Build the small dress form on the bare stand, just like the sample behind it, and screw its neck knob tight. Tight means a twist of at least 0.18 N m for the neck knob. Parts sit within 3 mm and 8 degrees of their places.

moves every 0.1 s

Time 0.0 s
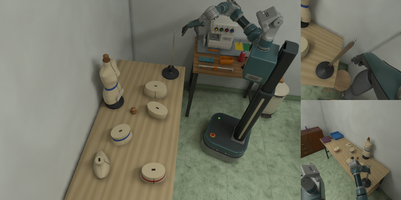C551 R569736583500600500411500545096t515488623i521606624m504606625r487607622l472604602e642710634

R501500498
R503499492499503501500
R506498482497507502500
R510496468494512504500
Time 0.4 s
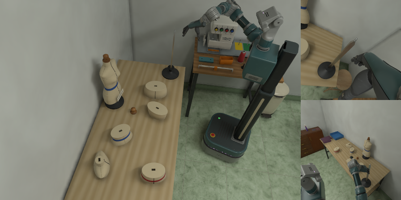C551 R570735579498600497413500550096t515488623i521606624m504606625r487607622l472604602e642709633

R513496457492517506500e492479480
R515496453491519506500e496469475
R514496456492518506500e498467473
R512497465494514505500e496478477
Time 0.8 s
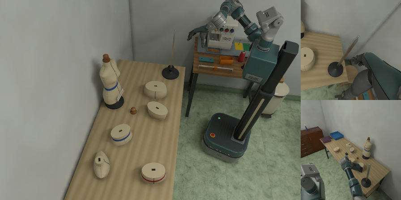C551 R575734561488598487428500570096t515488623i521606624m504606625r487607622l472604602e639699624

R508498475496510504500e497484482
R504499486498506502500e499490489
R502499494e501494495
hold
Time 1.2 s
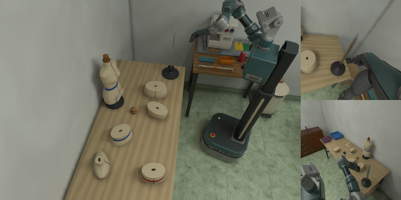C551 R577733556484598486434500575096t515488623i521606624m504606625r487607622l472604602e639694618

hold
hold
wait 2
R501500497
R501499496
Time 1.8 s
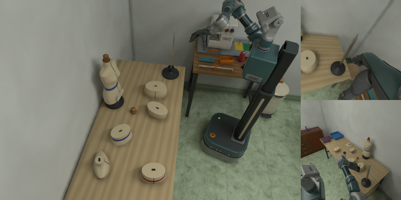C551 R577733556484598486434500575096t515488623i521606624m504606625r487607622l472604602e639693618

hold
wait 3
Rt500496499i500505498m500502499r500501500
Rt500488495i500514493m500509495r500506497l500502498
Rt499481489i500522486m500517489r500514492l499509494
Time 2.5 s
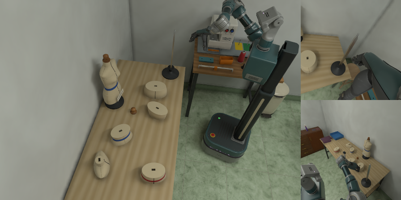C551 R577733555484598486434500575096t515484622i521610622m504609624r487608621l472605602e639693618

Rt501480486i500519485m500518487r500516489l499513490
Rt504486487i500514487r500517487l497519483
Rt503493492i500506492m500509492l498514486
Rt499498496r500507493
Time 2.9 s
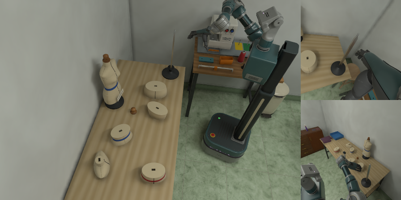C551 R577733555484598486434500575096t518464607i521629608m504627611r487628608l470622587e639693618

Rt497499499i500501499r500503497l500503496
B500501500
Rl500501499 B501508498
B503521494
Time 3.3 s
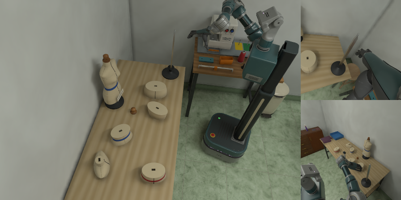C551 R577733555484598486434500575096t515464606i521630607m504630608r487630605l470624585e638693617

R499500497500500500500 B506536489
B508549486
B509557485
B509560484
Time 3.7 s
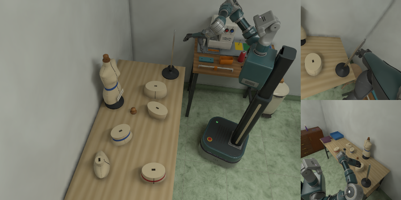C551 R567733544484598486436500577096t515463606i521630607m504630608r487631605l469625583e630693604

B509559483
B508555484
B507546486
B505534490
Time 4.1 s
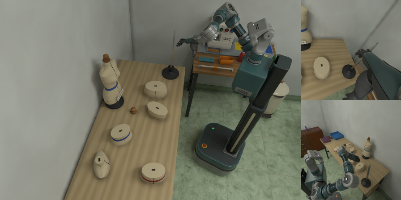C551 R554733531483598487440500580096t515463606i521630607m504630608r487631605l469625583e621693589

B503520494
hold
hold
hold
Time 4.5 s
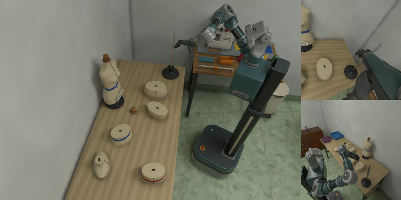C551 R551733528483598487441500581096t515463606i521630607m504630608r487631605l469625583e619693585

R501500499
hold
hold
hold
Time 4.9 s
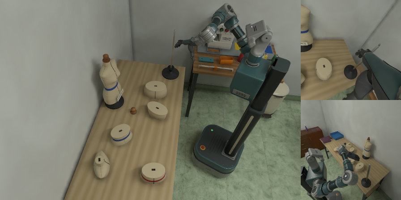C551 R552733529483598487441500581096t515463606i521630607m504630608r487631605l469625583e619693585

hold
hold
hold
R500501497499500500500
R498503495497501500500
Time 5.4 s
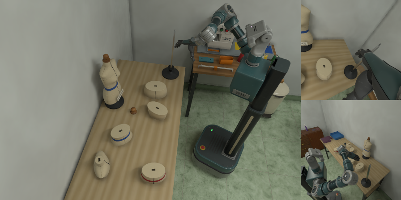C551 R552733528483598487441501581096t515463606i521630607m504630608r487631605l469625583e619693585

R496506492494503500500e497503500
R495508489491504500500e497503499
R494510486488505500500e496504500
R492513484485507500500e494507500
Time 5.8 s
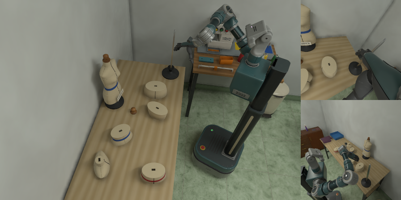C551 R549736525482595476445510583096t515463606i521630607m504630608r487631605l469625583e617695585

R490515481482509499500e493508500
R489516478479511498500e492510500
R488516476476513498500e491511500
R488517474474515497500e490513500
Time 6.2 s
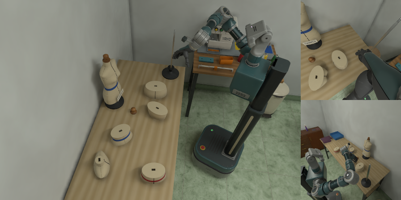C551 R545742516478586453458535584096t515463606i521630607m504630608r487631605l469625583e614698585

R486518473472518495500e490513499
R485517471470521493500e489514498
R483517471468524492500e488517499
R482516471466526490500e488518499
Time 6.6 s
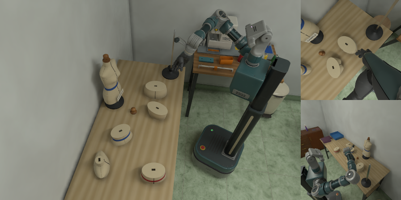C551 R538748504468563429485570569096t515463606i521630607m504630608r487631605l469625583e610704584

R480515472464529487500e488518498
R479514473463532484500e488520498
R477513475462534482500e488520497
R475514478461536479500e488522497
